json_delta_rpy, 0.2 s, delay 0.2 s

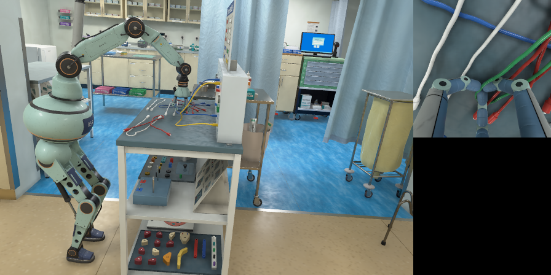R 536 216 861, 1 0 -100, 99 12 1, 5, tips 0 -11 132, 8 5 132, -9 6 133. Base. Camera 660 -1599 1336, 2 94 -33, 100 1 7

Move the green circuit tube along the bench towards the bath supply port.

{"arm": {"position": {"x": 0.0, "y": -0.1, "z": 0.8}, "grip": 0.00}}
